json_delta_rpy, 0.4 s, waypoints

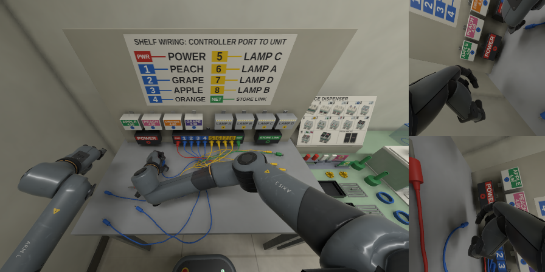R 534 190 48, 48 -40 -78, 78 59 18, 17, tips 18 23 107, 26 69 109, 6 44 75, -13 40 66. L 460 439 162, 29 52 -81, -95 26 -18, 16, tips 18 -24 108, 26 -69 109, 6 -44 75, -13 -41 67. Base. Camera 132 -1 622, 71 -2 -70, -3 -100 0

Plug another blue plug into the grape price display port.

{"right": {"position": {"x": 32.1, "y": -13.6, "z": 52.0}, "rotation": {"roll": 2.6, "pitch": 1.5, "yaw": 14.7}, "thumb": {"thumb_x": -0.1, "thumb_y": 0.8, "thumb_z": 0.0}, "index": {"index_x": 0.0, "index_y": 0.5, "index_z": 0.2}, "middle": {"middle_x": 0.0, "middle_y": 0.2, "middle_z": -0.6}, "ring": {"ring_x": -0.4, "ring_y": 0.0, "ring_z": 0.1}}, "left": {"position": {"x": 0.1, "y": -0.3, "z": 0.0}, "thumb": {"thumb_x": 0.1, "thumb_y": -0.1, "thumb_z": 0.0}, "index": {"index_x": 0.1, "index_y": 0.1, "index_z": 0.0}, "middle": {"middle_x": 0.0, "middle_y": 0.0, "middle_z": 0.3}, "ring": {"ring_x": -0.2, "ring_y": -0.5, "ring_z": -0.4}}}
